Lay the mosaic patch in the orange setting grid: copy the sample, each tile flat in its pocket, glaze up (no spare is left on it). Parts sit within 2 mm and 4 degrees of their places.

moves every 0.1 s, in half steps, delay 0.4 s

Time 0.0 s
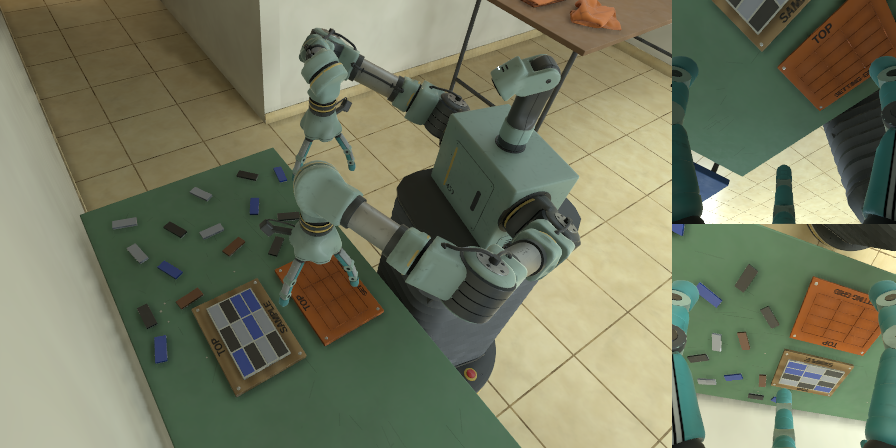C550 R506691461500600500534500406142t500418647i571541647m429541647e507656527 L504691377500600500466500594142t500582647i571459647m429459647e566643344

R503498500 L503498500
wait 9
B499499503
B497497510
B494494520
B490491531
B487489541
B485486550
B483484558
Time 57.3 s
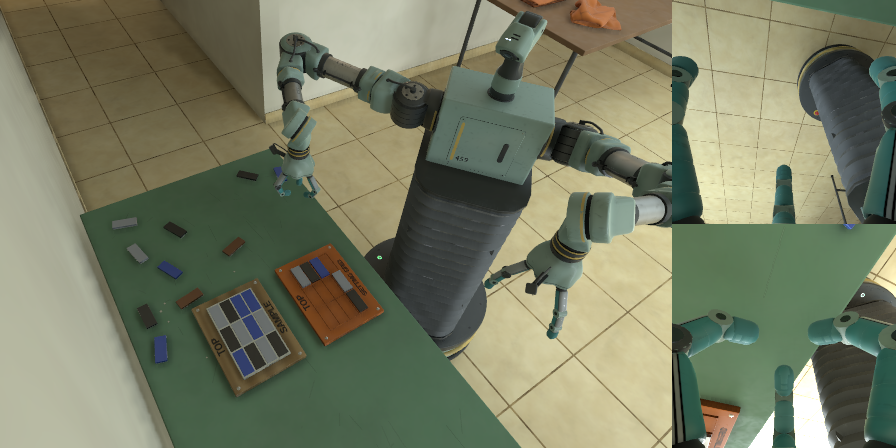C550 R491749491500600499591500542044t500469633i526515633m474515633e488677558 L613691369500600500404500530142t500582647i571459647m429459647e676644398

R474518560500504500500
R483522541
R491518522
R498510511
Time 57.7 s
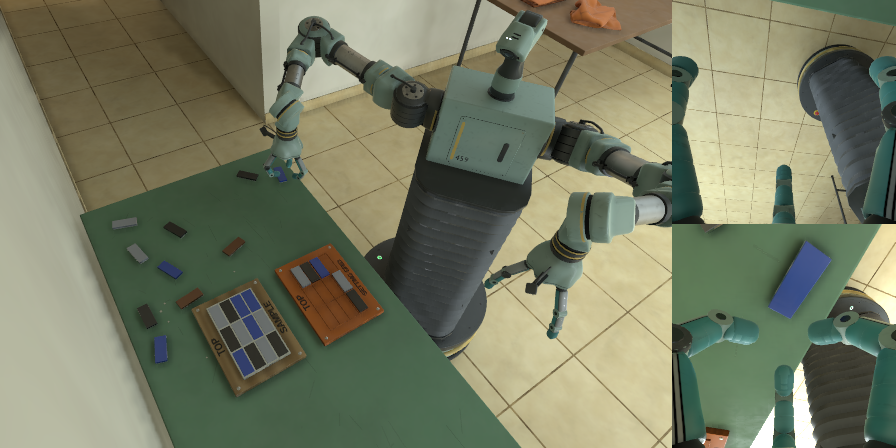C550 R483749508500600500592500539044t500469633i526515633m474515633e500672574 L613691369500600500404500530142t500582647i571459647m429459647e676644398

hold
hold
R503498500
hold
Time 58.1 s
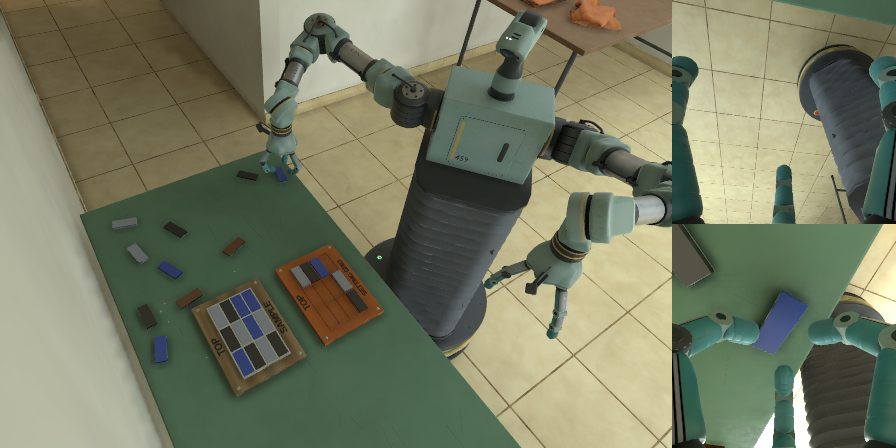C550 R479753517501600500593499538044t500469633i526515633m474515633e505672579 L613691369500600500404500530142t500582647i571459647m429459647e676644398

hold
hold
R503512503
R503526503
R501530501
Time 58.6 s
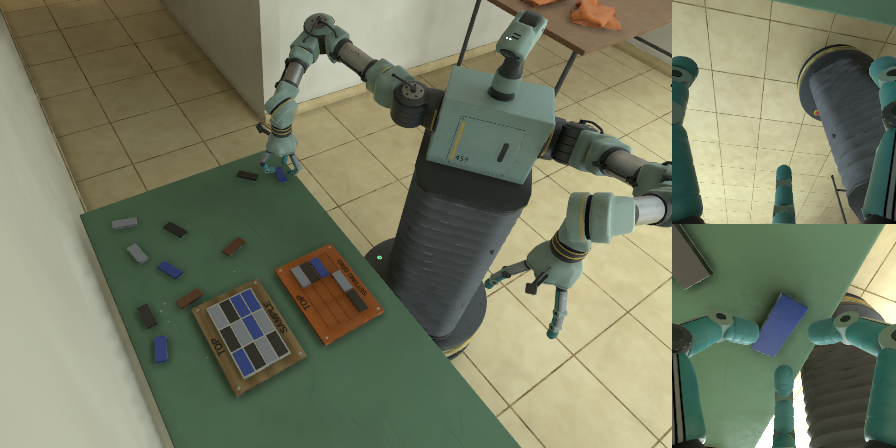C550 R479754517500600500593500538044t500469633i526515633m474515633e505672579 L613691369500600500404500530142t500582647i571459647m429459647e676644398

R501520499t500502500i496498500m504498500
Rt500510500i495497500m504497500
Rt500506500m504497500
R503496503t500505500i495497500m504497500
R503496503t500499499i499499499m501499499
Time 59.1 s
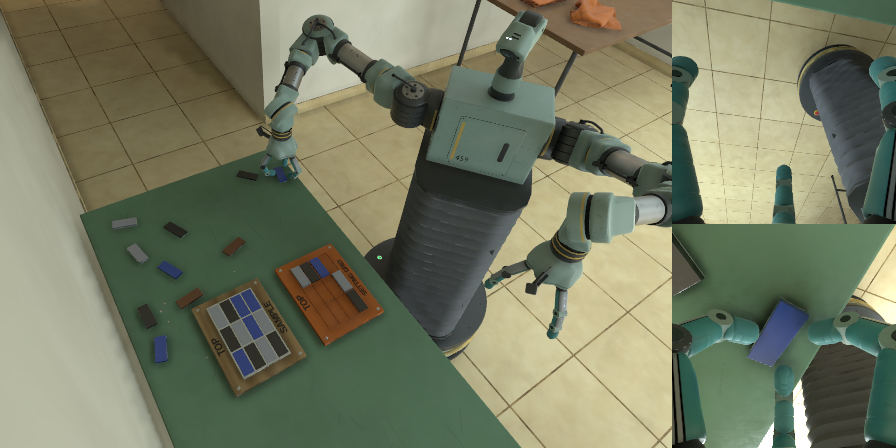C550 R479758517501600500593499538044t500469633i526515633m474515633e504673578 L613691369500600500404500530142t500582647i571459647m429459647e676644398

Rt500502498i496498498m503498498
Ri497497497m503498497
Rt500504498i496497498m504498498
hold
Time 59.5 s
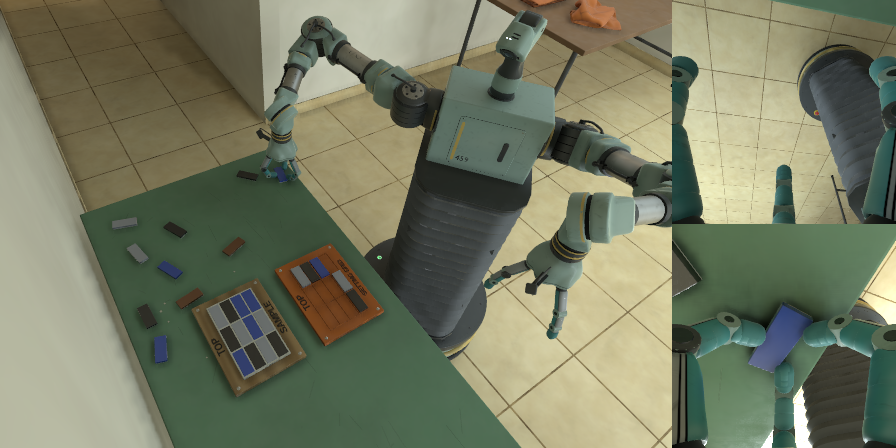C550 R479759517500600500593500538035t500475634i522513633m478513633e503673578 L613691369500600500404500530142t500582647i571459647m429459647e676644398

hold
R501490501m501498500
R503480500i499497499
R504468496
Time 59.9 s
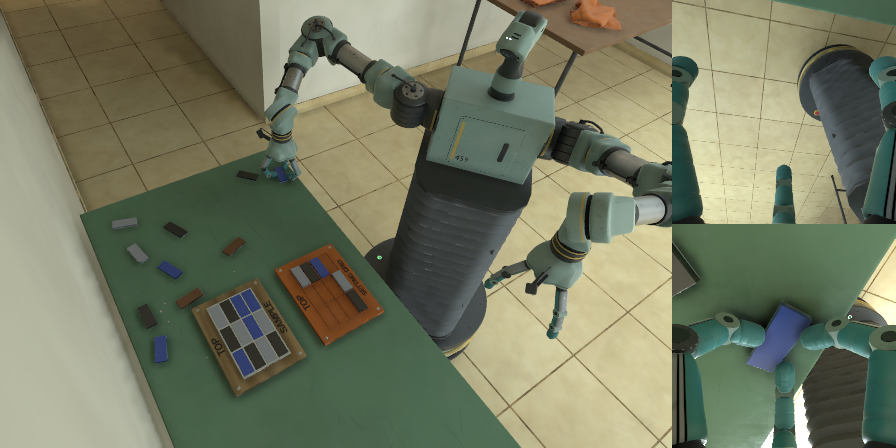C550 R479759517500600500593500538032t500474633i519512632m480513631e503673578 L613691369500600500404500530142t500582647i571459647m429459647e676644398

R509460487e499496499
R519456463500496500500
R530454436
R541466408500494500500m500497499
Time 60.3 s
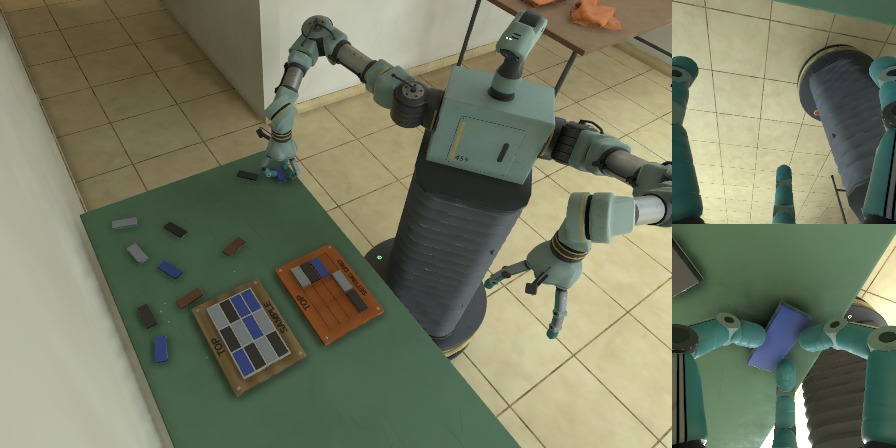C550 R479759517500600500593500538030t500475632i518512632m481513632e504673578 L613691369500600500404500530142t500582647i571459647m429459647e676644398

R547480392500494500500
R551492385500492500500
R552496383500492500500
R555496383500492500500
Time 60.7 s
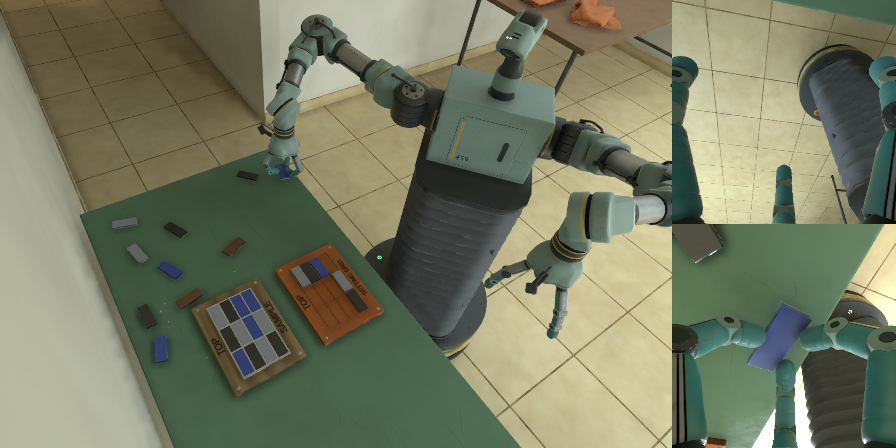C550 R482751511500600500592500539030t500475632i518512632m481513632e502672576 L613690369500600500404500530142t500582647i571459647m429459647e676644398

R554496382500492500500
R552496383499492499500
R552498383499494499500
R552498383499494501500
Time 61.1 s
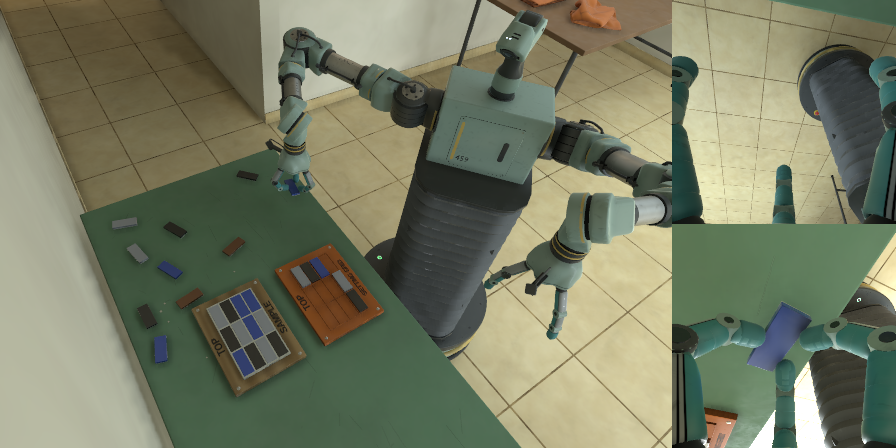C550 R491749490500600500590500543030t500475633i518512632m481512632e488676559 L613691369500600500404500530142t500582647i571459647m429459647e676644398

R554496382499492501500
R554496382499492501500e487522352
R551498385499492499500e501516354
R546500397500494500500e509516369
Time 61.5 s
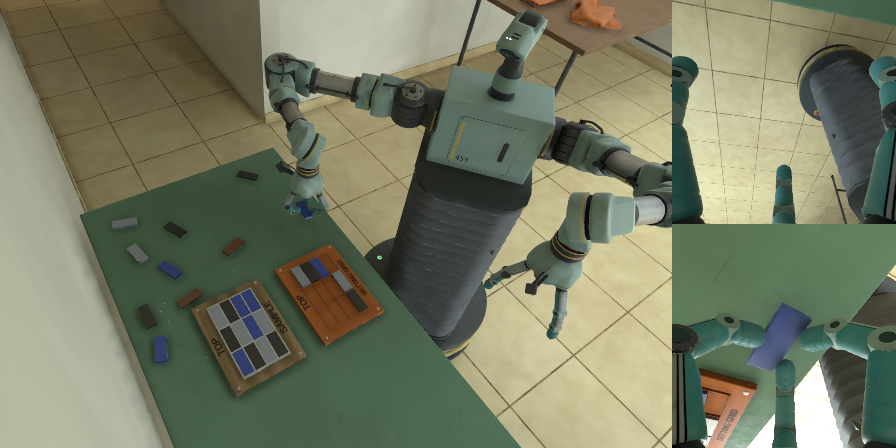C550 R501749469501600500588499548030t500475633i518512632m481512632e478682535 L613691369500600500404500530142t500582647i571459647m429459647e676644398

R542504414500494500500e515516390
R531508434
R523512453
R514510472497498500500
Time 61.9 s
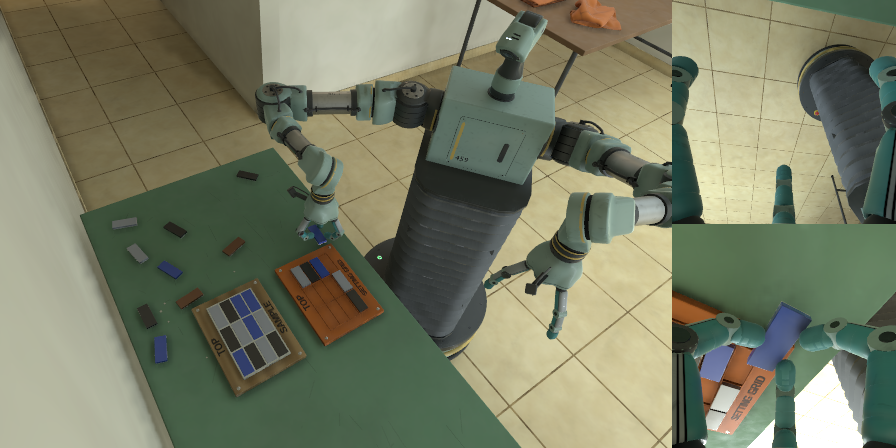C550 R509749449500600500586500551030t500475633i518512632m481512632e476687508 L613691369500600500404500530142t500582647i571459647m429459647e677644398

R508508488
hold
hold
hold
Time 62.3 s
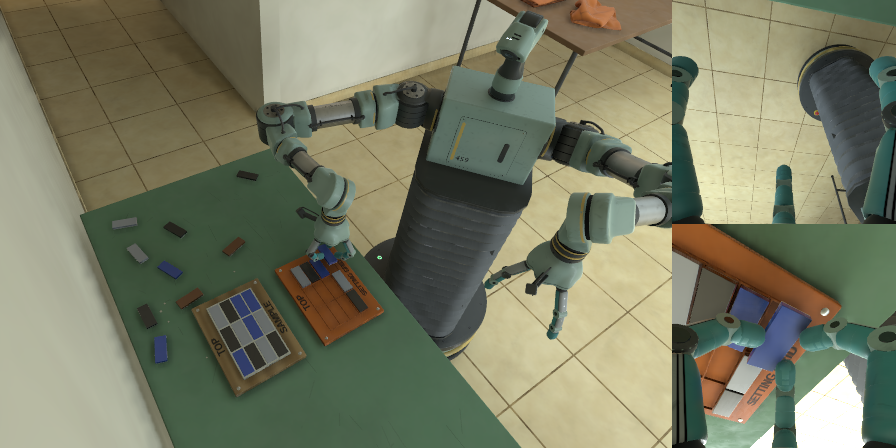C550 R517750433500600501584499554030t500475633i518512632m481512632e478690492 L613691369500600500404500530142t500582647i571459647m429459647e677643398

R503506500
R503512500
R504514501
R503510503t500503499m501498499
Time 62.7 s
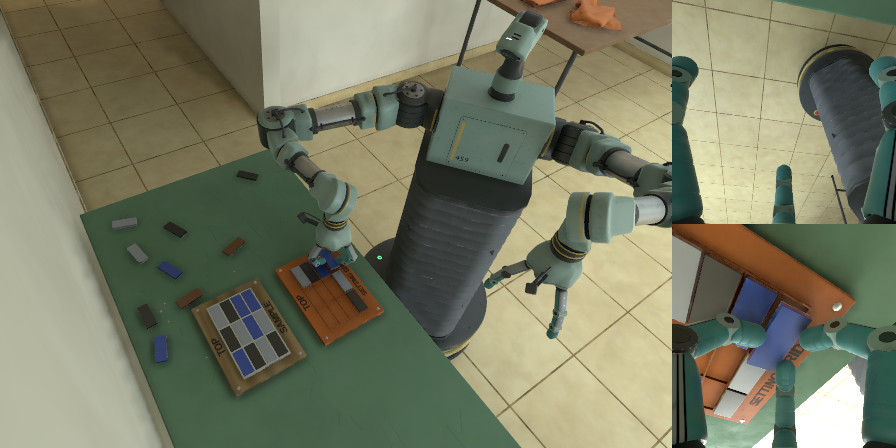C550 R517752431500600500584500555030t500475633i518512632m481512632e478691490 L613691369500600500404500530142t500582647i571459647m429459647e677643398

R503506503t500502499i501499499m499499499
R501502501t500499499i504500500m497500500
Rt500498500i506501501m495501501
Rt500498500i505501501m495501501
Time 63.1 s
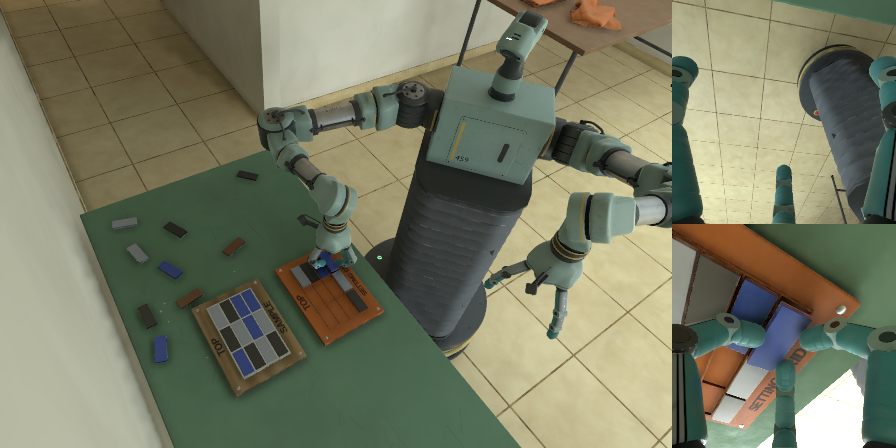C550 R518754431500600500584500555030t500475633i518512632m481512632e479692490 L613691369500600500404500530142t500582647i571459647m429459647e677643398

Rt500498501i504502501
Rt500498501i501501500
Rt500498501
hold
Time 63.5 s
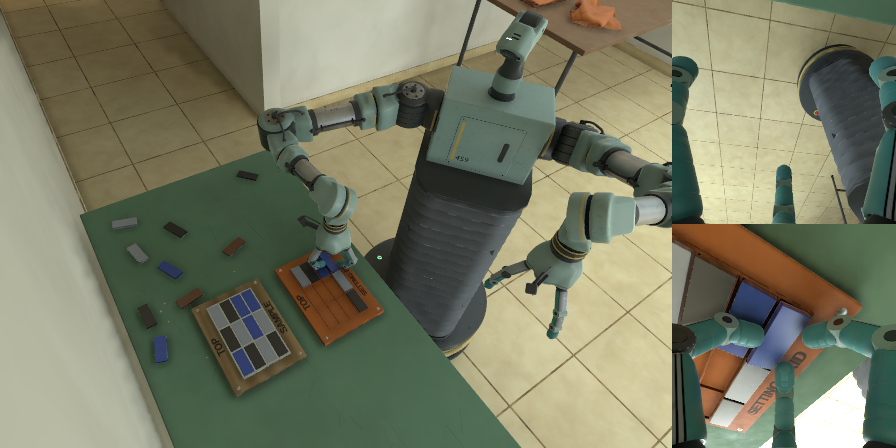C550 R518755431500600500584500555034t500474632i521513632m479513632e479693490 L613691369500600500404500530142t500582647i571459647m429459647e677644398

hold
R501490501t500496501i502501500m498502500
R501482501
R501468501t500497500m498501500
R503460503t500500499
R504458501
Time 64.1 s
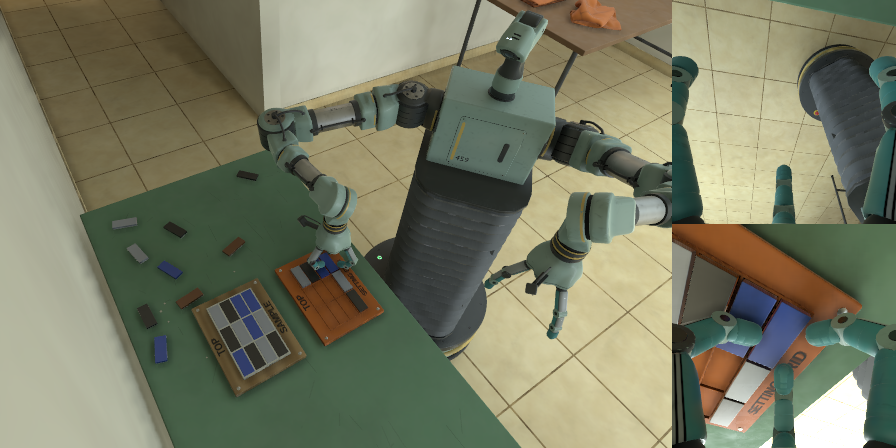C550 R518755431500600500584500555040t500472632i524514632m476514632e479693490 L613691369500600500404500530142t500582647i571459647m429459647e677644398

R504464501t500501500
R503478500501500501500
R501488501
hold
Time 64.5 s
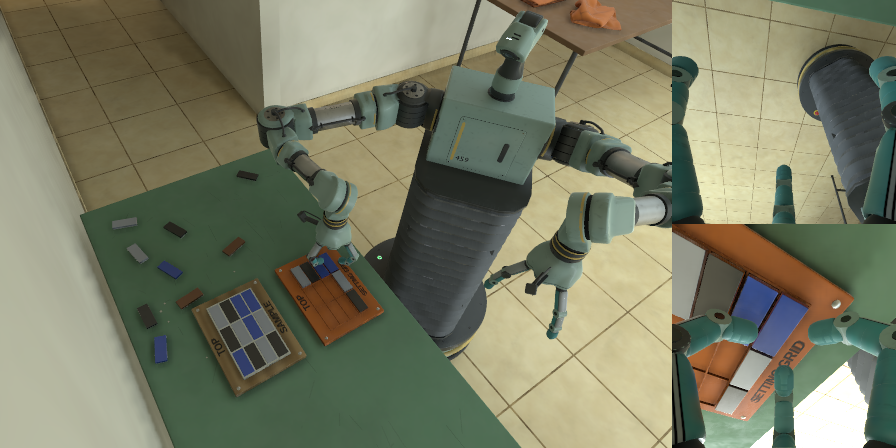C550 R517750431500600499584500555045t500468633i526515633m474515632e478690490 L613691369500600500404500530142t500582647i571459647m429459647e677644398

hold
hold
B499498503
B498493511
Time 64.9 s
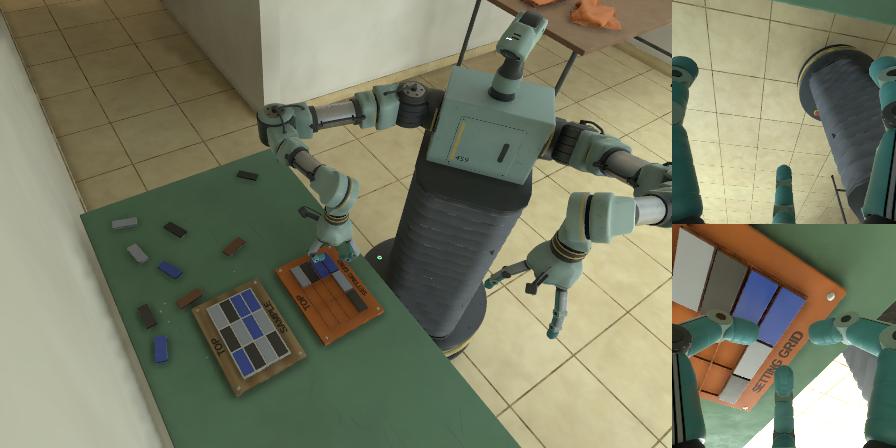C550 R517746431500600500584500555045t500469633i526515633m474515632e478688489 L613691369500600500404500530142t500582647i571459647m429459647e677643398

B496484523
B494476535
B492468546
B491461556
B490456564
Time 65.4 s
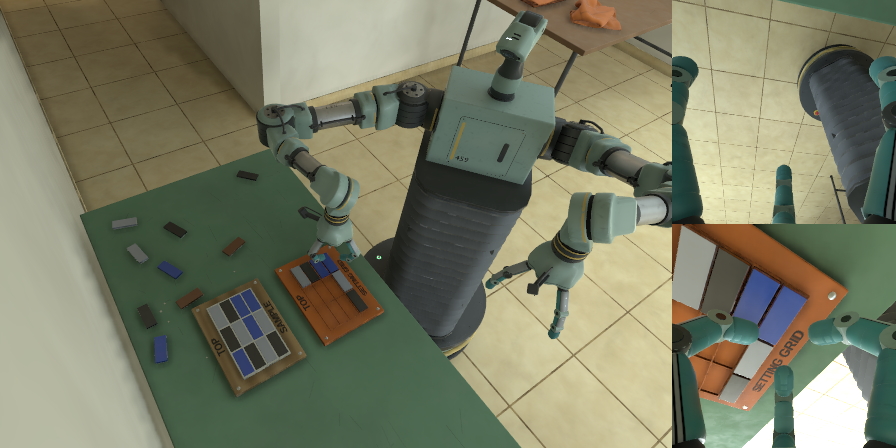C550 R518746430500600500583500556045t500469633i526515633m474515633e478688488 L614691369500600500404500528142t500582647i571459647m429459647e677643399

B489452570
B488449575
B488447578
B489446578
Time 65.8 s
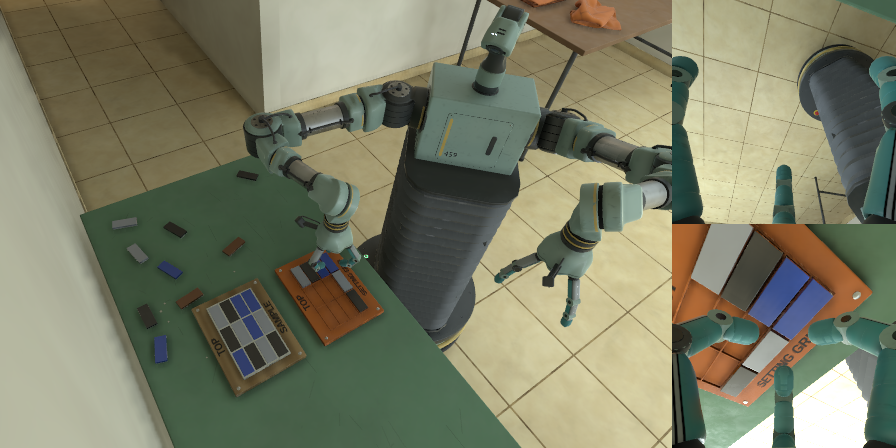C550 R517746425500600500577500564045t500469633i526515633m474515633e469688476 L620691375500600500402500518142t500582647i571459647m429459647e679643414

B489447576
B489450572
B490455566
B491460559
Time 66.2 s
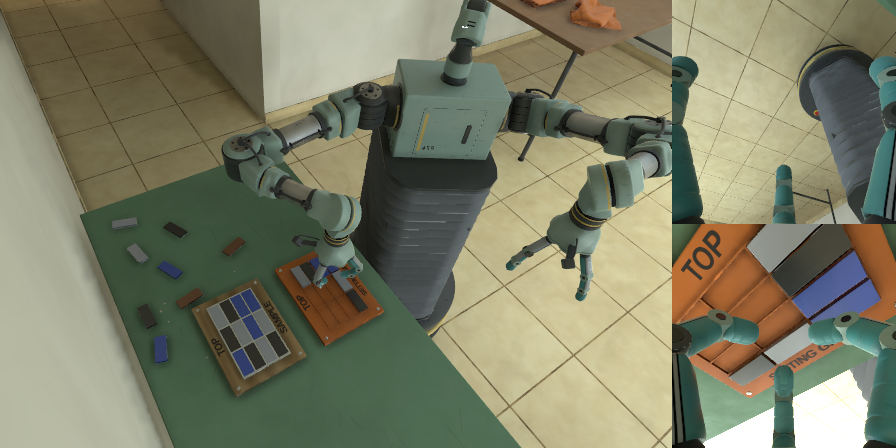C550 R518746413500600500559500581045t500469633i526515633m474515633e460688454 L629691390500600500400500493142t500582647i571459647m429459647e678644439

B492466550
B493473539
B495481527
B497490516
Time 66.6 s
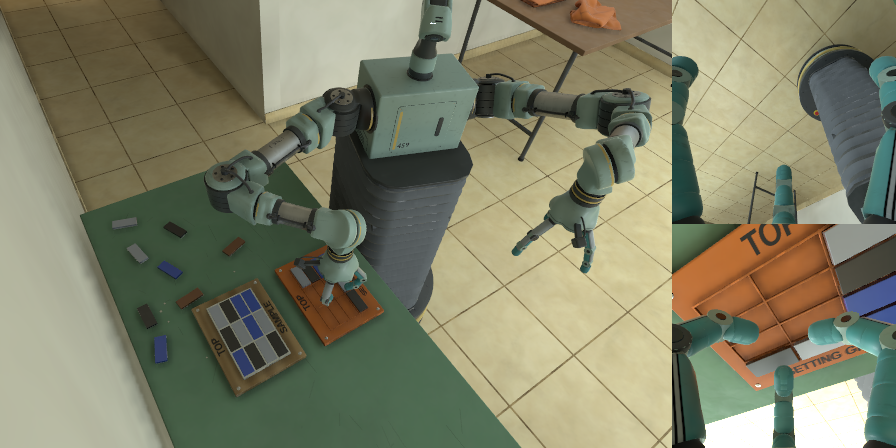C550 R520746403500600500540500592045t500469633i526515633m474515633e456688430 L634690404500600500404500472142t500582647i571459647m429459647e671644463

hold
hold
hold
hold
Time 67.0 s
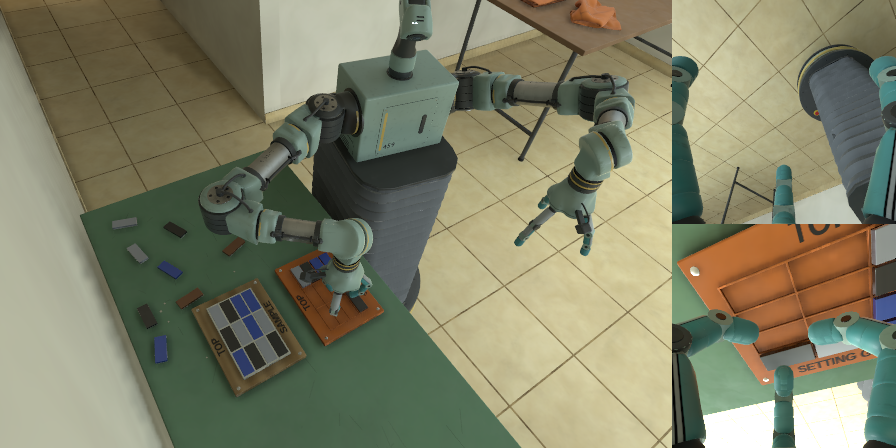C550 R523746397500600500528500596045t500469633i526515633m474515633e456688416 L635691412500600500408500460142t500582647i571459647m429459647e666644475

hold
hold
hold
hold
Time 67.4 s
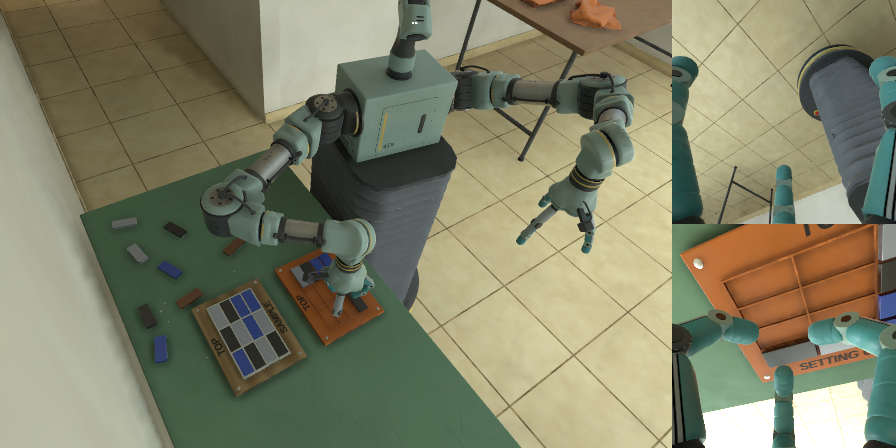C550 R524746397500600500527500596045t500469633i526515633m474515633e456688415 L637691413500600500409500459142t500582647i571459647m429459647e666644477

R487496499500504500500
R467498495500510500500
R437498487500520500500
R415500481500526500500
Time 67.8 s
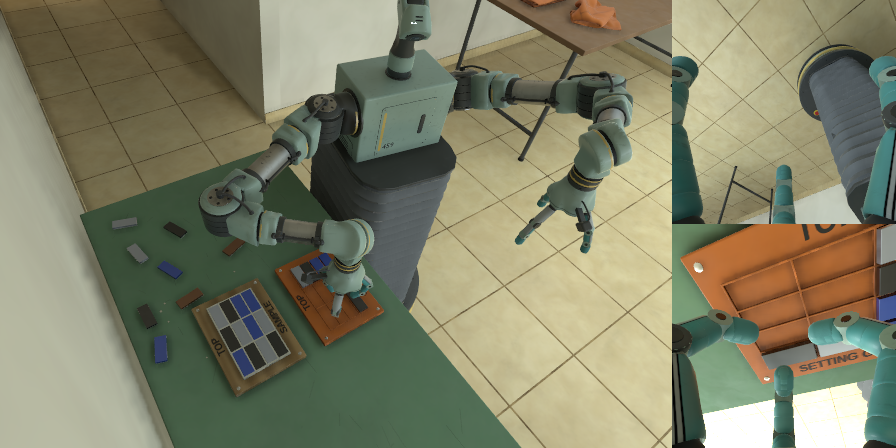C550 R523746397500600500527500596045t500469633i526515633m474515633e456688415 L636690413500600500409500460142t500582647i571459647m429459647e665643476

R396500475500532500500
R388500473500536500500
R382498470499538501500
R381498472499538501500
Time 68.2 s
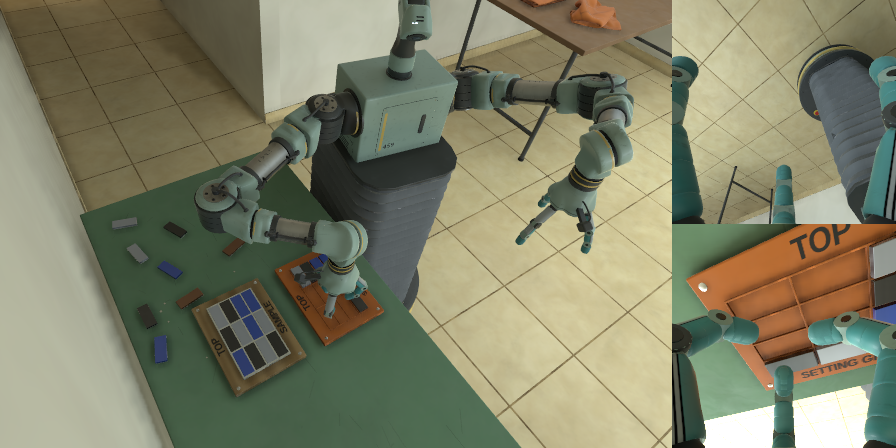C550 R518746396500600500533500594045t500469633i526515633m474515633e451688418 L636691413500600500409500459142t500582647i571459647m429459647e665643476

R379500470499536501500
R379500470500536500500
R379500470500538500500
R379500473499538501500
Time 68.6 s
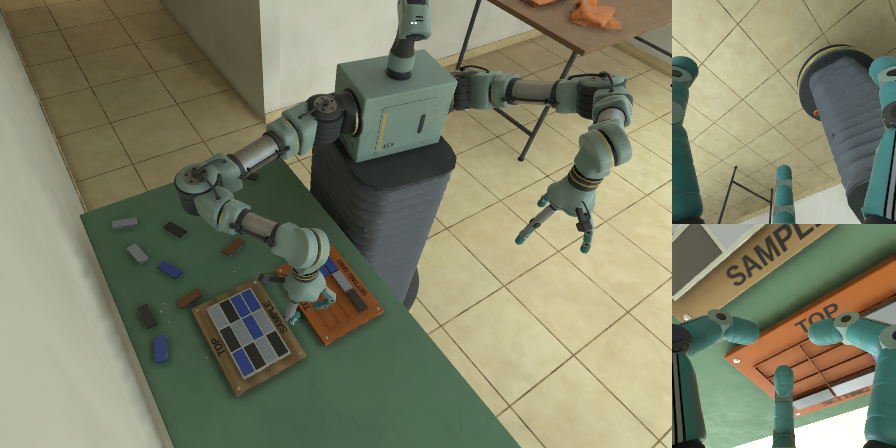C550 R498747390500600500553500585045t500469633i526515633m474515633e439687429 L636690413500600500409500460142t500582647i571459647m429459647e665644476

R381498472499538501500
R381498472499536501500
R379498470499538501500
R379500470499538501500
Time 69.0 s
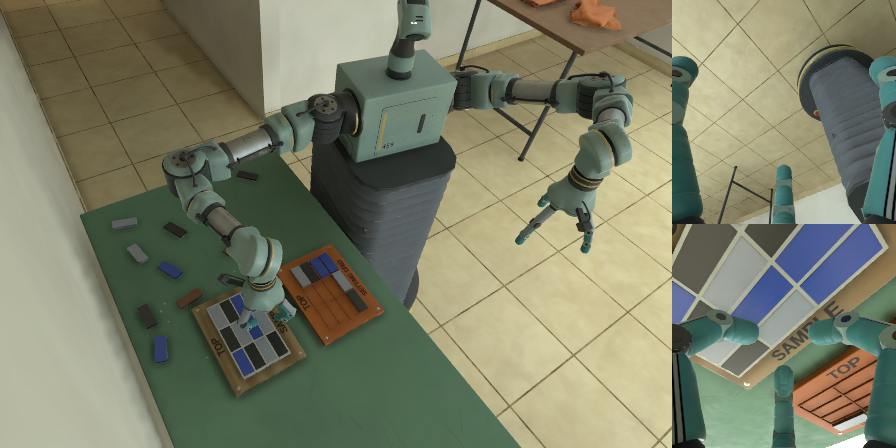C550 R475747384500600501571499570045t500469633i526515633m474515633e432685439 L636691413500600500409500459142t500582647i571459647m429459647e665644476

R379500470499538501500
R382502473499536501500
R395508477499528501500
R411514480499518501500
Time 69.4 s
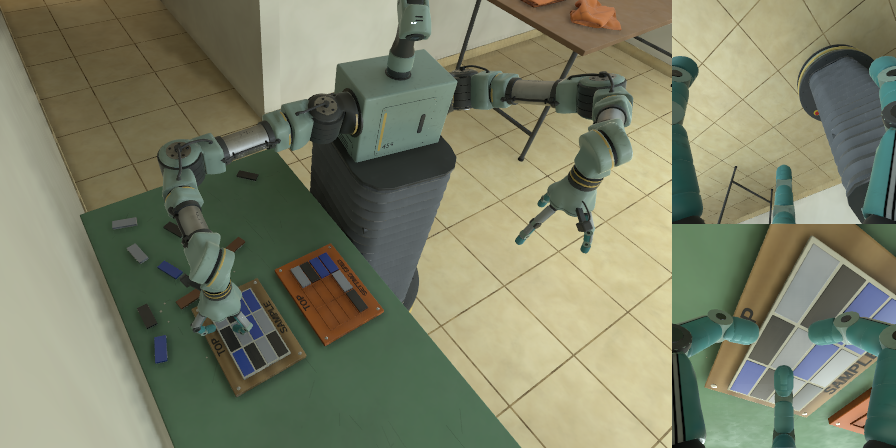C550 R453748377500600500586499551045t500469633i526515633m474515633e429684444 L636691413500600500409500459142t500582647i571459647m429459647e665644476

R437520484
R457520491
R479516497
R492510501
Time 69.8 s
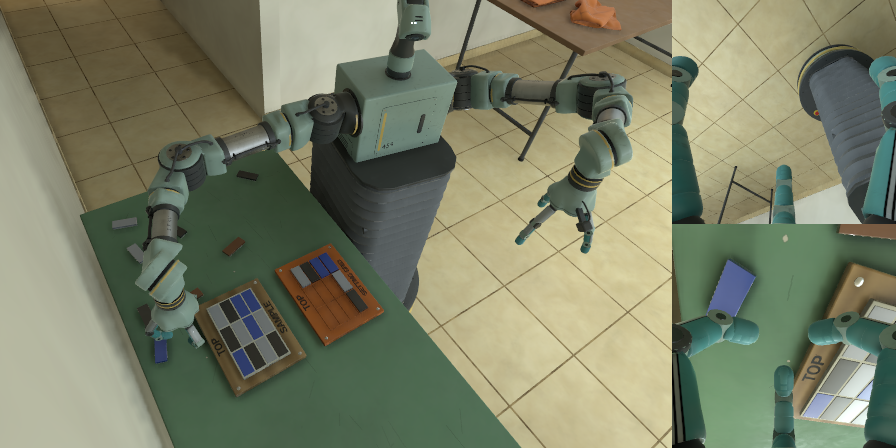C550 R431749372500600500595500530045t500469633i526515633m474515633e430684442 L636691413500600500409500460142t500582647i571459647m429459647e665644476

R499504501
hold
hold
hold
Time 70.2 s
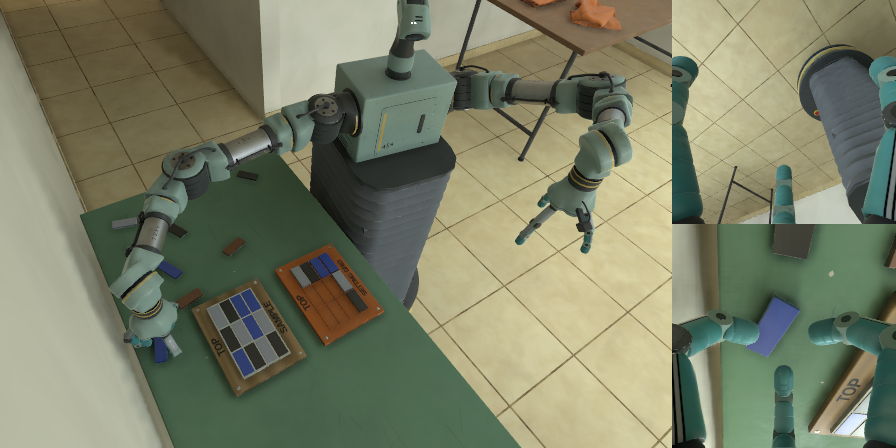C550 R421753369500600500596500527045t500469633i526515633m474515633e432686439 L636691413500600500409500460142t500582647i571459647m429459647e666644477

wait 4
R502510504
R502524504
R503528503
R501520501t500502500i496498500m504498500
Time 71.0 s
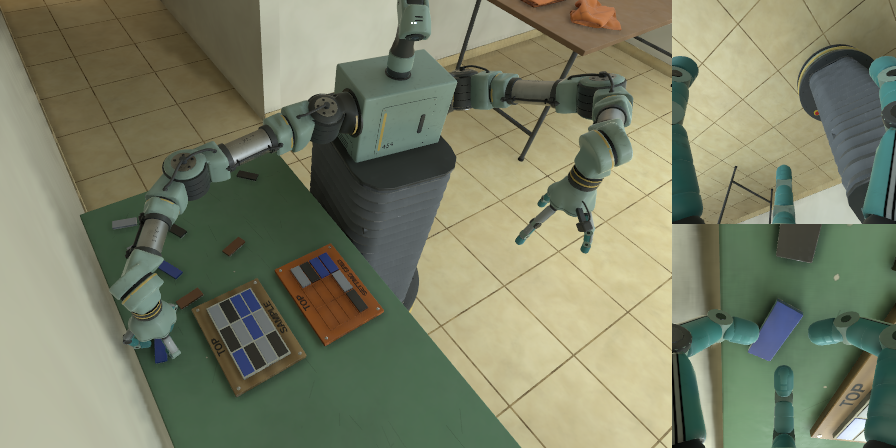C550 R421754369500600500596500527045t500469633i526515633m474515633e432687439 L636691413500600500409500459142t500582647i571459647m429459647e666644477

Rt500510500
Ri496498500m504498500
R502494504t500505500i496497500m504498500
Rt500497499i496497500m504497500
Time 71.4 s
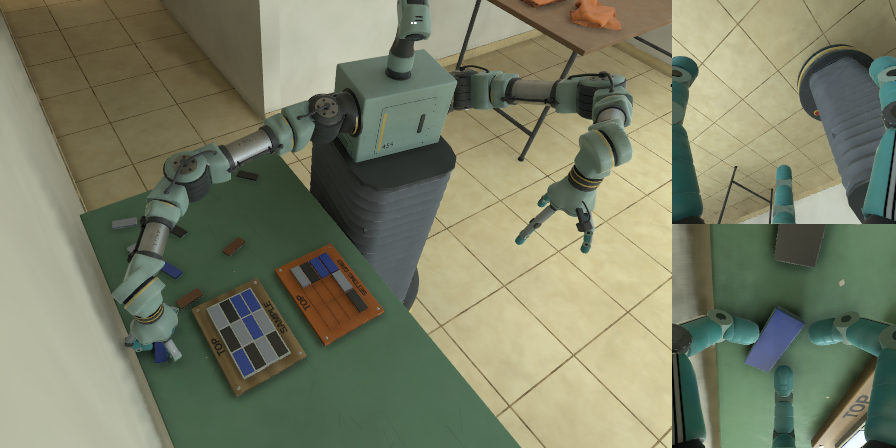C550 R421758369500600500596500527045t500469633i526515633m474515632e432688438 L636691413500600500409500460142t500582647i571459647m429459647e666644477

Rm504497500
Rt500502498i498498498m501498498
Rt500505499i498498498m502498498
Rt500504499
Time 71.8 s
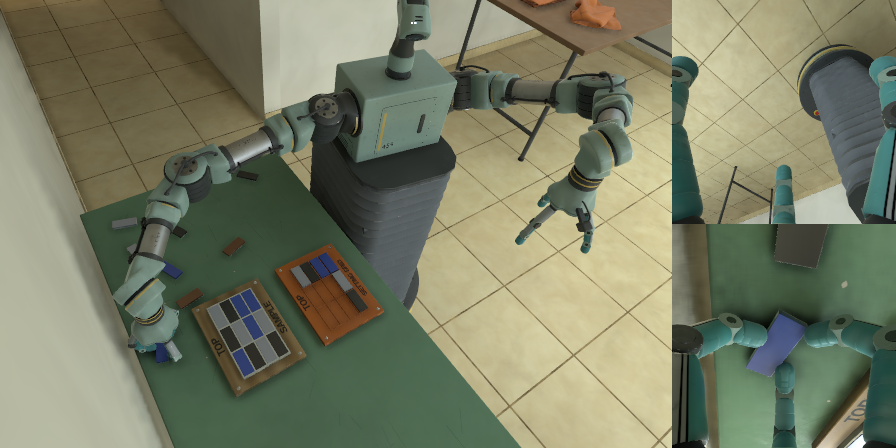C550 R421759369500600500596500527035t500476634i522514633m478514633e433688438 L636691413500600500409500460142t500582647i571459647m429459647e666644476

Rt500504499i498498499m502498499
hold
R501490501
R503480503
R507470504
R515462508
R538454512
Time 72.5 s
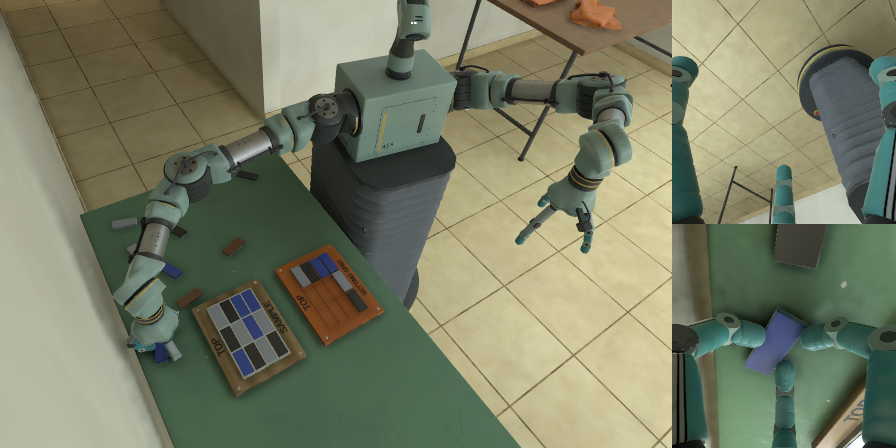C550 R421759369500600500596500527031t500475633i519512632m481512632e433688438 L636691413500600500409500460142t500582647i571459647m429459647e666644476

R565452517
R589464523500496500500
R607478528501492499500
R615490530501488499500
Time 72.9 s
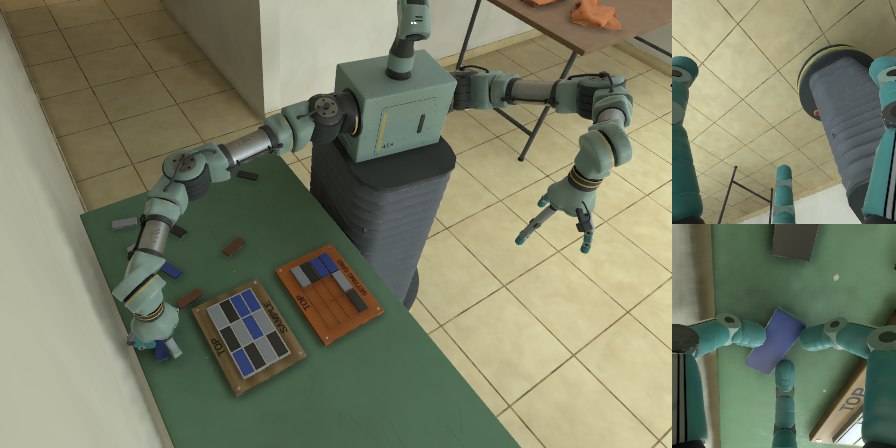C550 R422755369500600500596500527030t500475633i518512632m481512632e432687439 L636691413500600500409500460142t500582647i571459647m429459647e666644476

R618494530501488499500
R618496530500488500500
R618496530500488500500
R618498530501488499500e515504474
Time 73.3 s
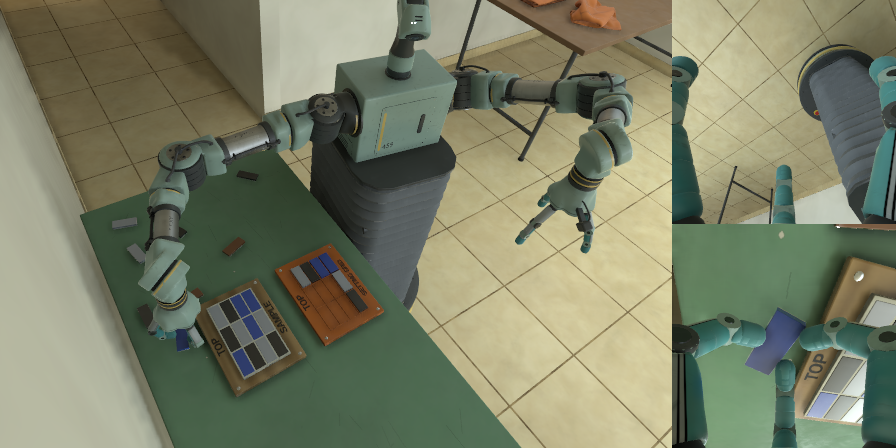C550 R436749373500600500596501529030t500475633i518512632m481512632e429684443 L636690413500600500409500459142t500582647i571459647m429459647e666644477

R618498530501488499500e521504465
R618496530501488499500e525504460
R618496530500488500500
R616496528500488500500t500504497i500497499
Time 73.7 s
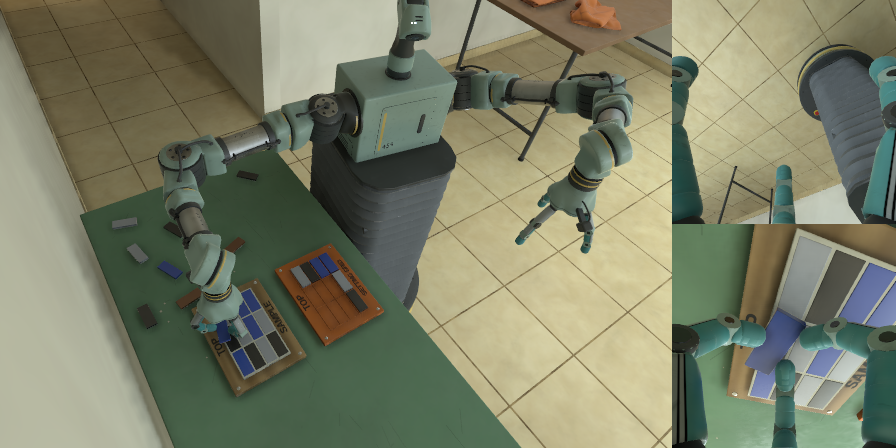C550 R455748377499600500594501535030t500475633i518512632m481512632e429685443 L636691413500600500409500459142t500582647i571459647m429459647e665644476

R618496530501488499500
R618498530501488499500
R615498530501490499500
R605500526500490500500
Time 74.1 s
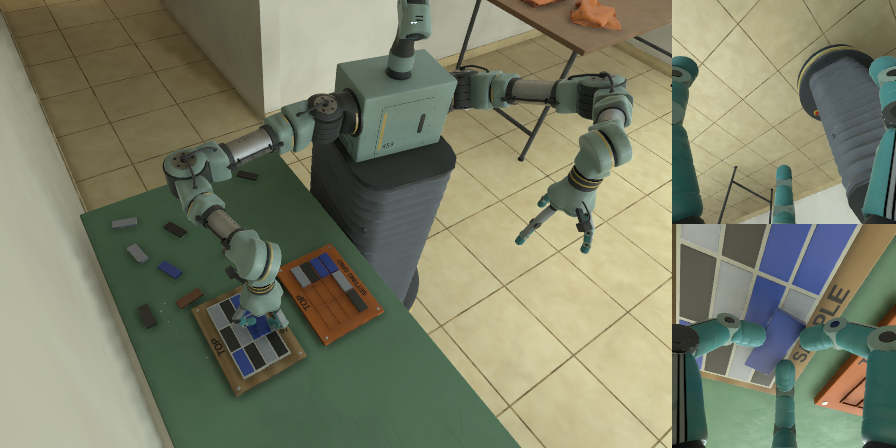C550 R477748383500600500591500542030t500475633i518512632m481512632e434685436 L636691413500600500409500460142t500582647i571459647m429459647e665644476

R589504523500490500500
R569510518
R549512514499496499500
R529510510
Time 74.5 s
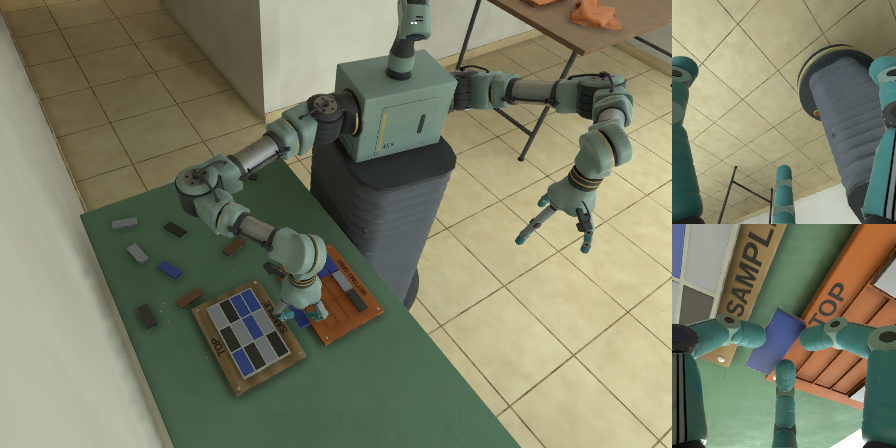C550 R499748388500600500587500549030t500475632i519512632m481513632e442688426 L636691413500600500409500459142t500582647i571459647m429459647e665644476

R514506505
hold
hold
hold
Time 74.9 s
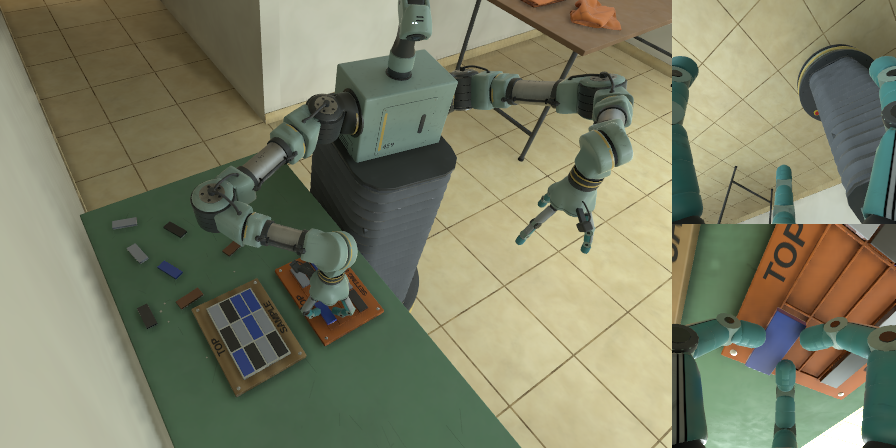C550 R515750392499600500584500554030t500475632i519512632m481513632e451691419 L636691413500600500409500459142t500582647i571459647m429459647e665644476

R499508501500498500500
R499518501
R497518503
R499512501t500503499i500498500m500498500
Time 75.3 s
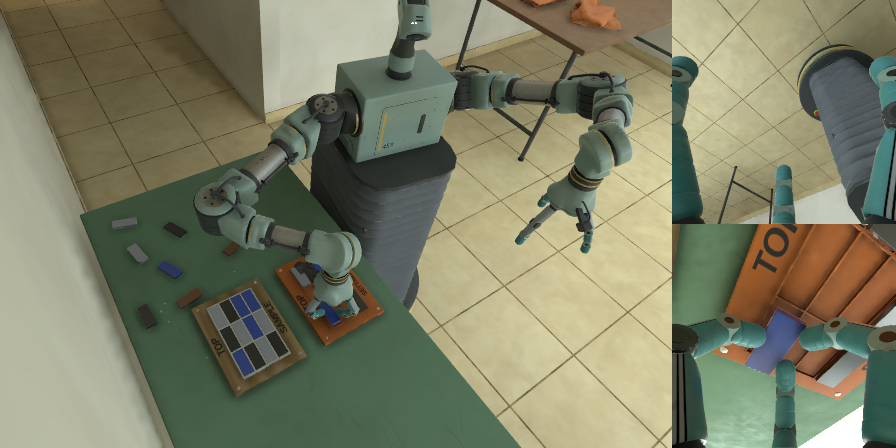C550 R517752392500600500584500554030t500475632i519512632m481513632e452692419 L636691413500600500409500460142t500582647i571459647m429459647e665643476

Rt500501500i500499500m500499500
R501502501t500499500i501500500m499500500
Rt500498500i502501500m498501500
Rt500496500i504502500m497502500
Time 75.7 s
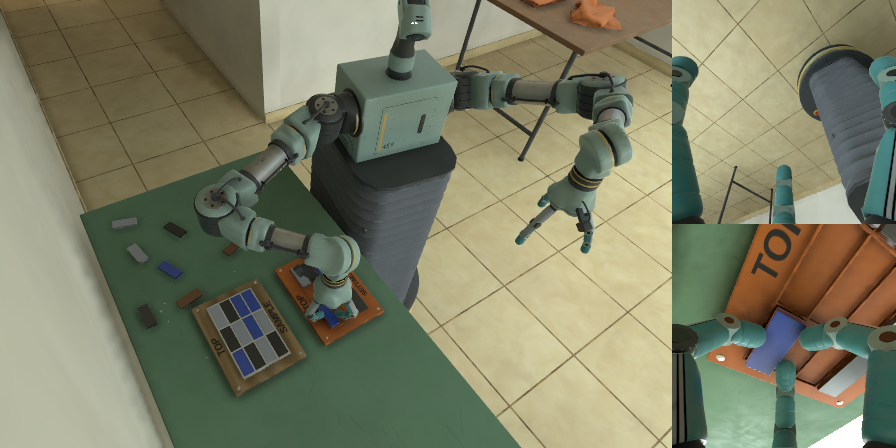C550 R517755392500600500584500555030t500475632i519512632m481513632e452693419 L636691413500600500409500460142t500582647i571459647m429459647e665644476

R500498503t500497500m497502500
Rt500499500i503501500m497501500
hold
Ri502500500
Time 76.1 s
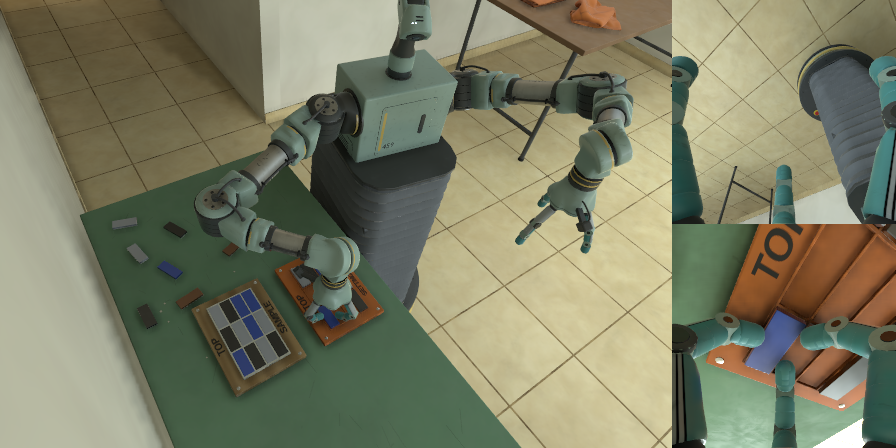C550 R517756392500600500584500555033t500473633i520513632m480513632e452693419 L636691413500600500409500460142t500582647i571459647m429459647e665644476

Rm499500500
Rt500498500i503501500m497501500
R500490503
R500480503
R499468504
R492458509
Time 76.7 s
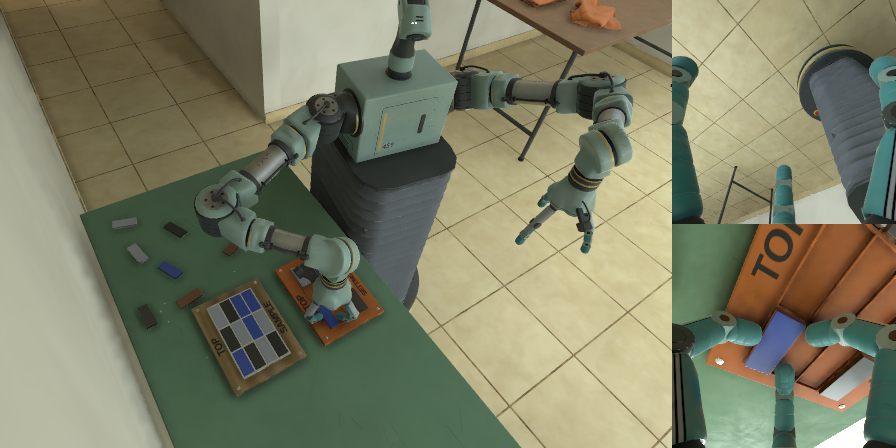C550 R517756392500600500584500555040t500472633i524514632m476514632e452694419 L636691413500600500409500460142t500582647i571459647m429459647e665644476

R471446520500496500500
R448440534500494500500
R422450551500490500500
R403468564500488500500
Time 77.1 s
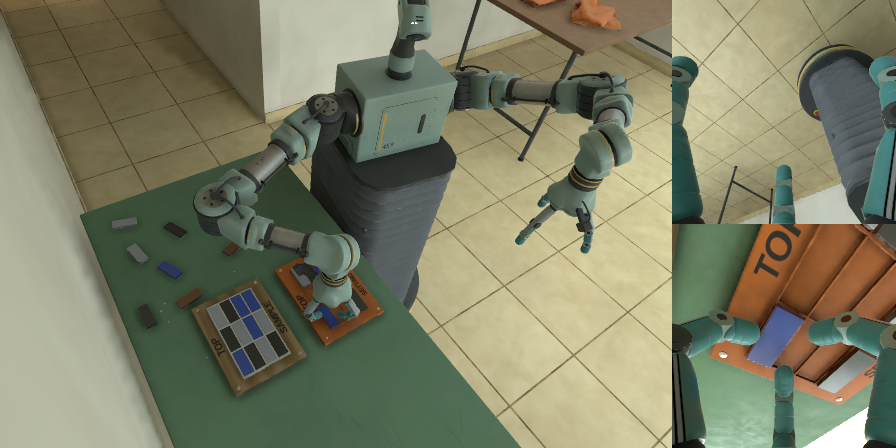C550 R516752392500600500584500555044t500470633i526515632m474515632e451692419 L636691413500600500409500460142t500582647i571459647m429459647e665644476

R394486572501486501500
R391494572501486501500
R391496572501486501500
R391496572500486500500
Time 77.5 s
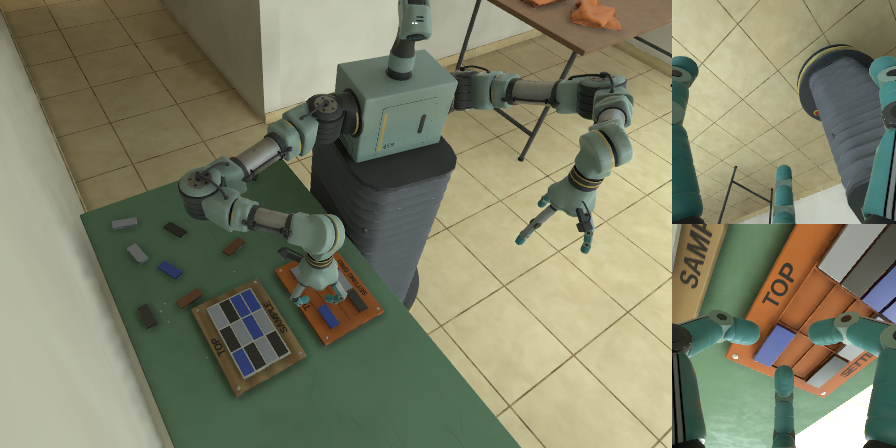C550 R508744397500600500582500558044t500470633i526515632m474515632e443687426 L636691413500600500409500460142t500582647i571459647m429459647e665643476

R391498572500486500500e443476634
R391498572500486500500
R391498572500488500500
R390498573501488501500
